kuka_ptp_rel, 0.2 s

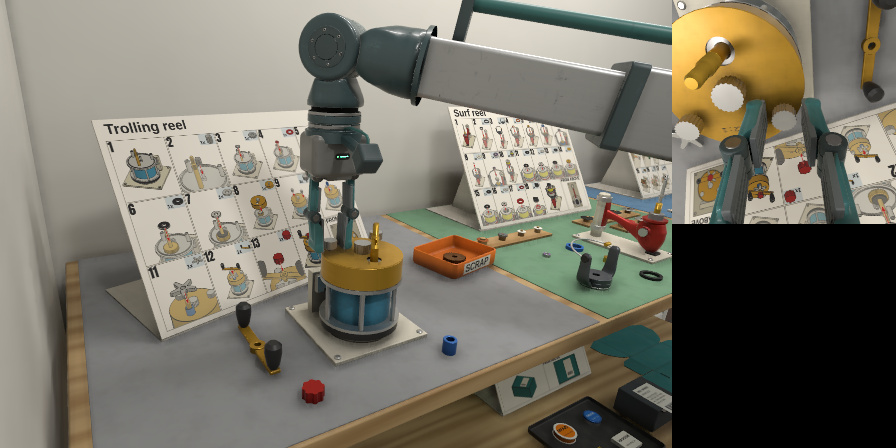R joints 48 99 165 165 0 -99 47, 573 -580 132, 0 0 -100, 100 -8 0, 26. Torso joints 566. Base. Camera 846 -104 336, -48 -82 -32, -87 50 3

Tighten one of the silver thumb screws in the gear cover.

PTP_REL {A1 -0.09, A2 -0.02, A3 0.8, A4 0.8, A5 -0.29, A6 -0.39, A7 -23.32}
